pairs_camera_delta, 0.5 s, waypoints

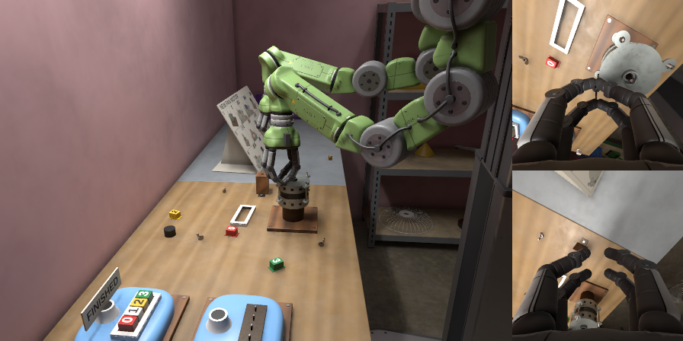R 61 -111 1317, 3 93 37, 94 -16 31, 19, tips 19 -17 146, 18 18 146, -18 18 147, -18 -18 147. L 67 25 1049, -1 96 27, 97 -6 25, 0, tips 19 2 144, 18 -8 144, -18 -4 145, -18 4 145. Base. Camera 563, -4 -93 -37

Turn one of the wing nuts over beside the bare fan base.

R: position x=-1 y=+1 z=+0 rotation rx=+0.0 ry=+0.1 rz=-0.1 grip=+1 thumb thumb_x=+0 thumb_y=+0 thumb_z=+0 index index_x=+0 index_y=+1 index_z=+0 middle middle_x=+0 middle_y=+0 middle_z=+0 ring ring_x=+0 ring_y=+0 ring_z=+0 | L: position x=+1 y=-6 z=-2 rotation rx=-0.3 ry=-0.1 rz=-0.9 grip=+1 thumb thumb_x=+0 thumb_y=-35 thumb_z=-27 index index_x=+0 index_y=+54 index_z=-61 middle middle_x=+0 middle_y=+50 middle_z=-55 ring ring_x=+0 ring_y=-49 ring_z=-54 | base forward=+0 left=+0 turn_left=+0.0
